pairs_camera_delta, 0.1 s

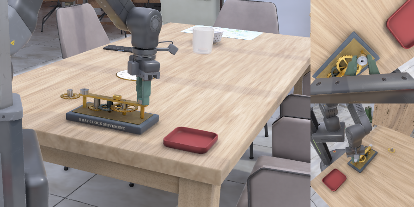R -35 -13 1497, -4 95 31, 44 29 -85, 25. Base. Camera 1301, 4 -95 -31

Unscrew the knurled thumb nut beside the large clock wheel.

position x=+0 y=+0 z=+0 rotation rx=+0.5 ry=-10.3 rz=-3.4 grip=+15 | base forward=+0 left=+0 turn_left=+0.0
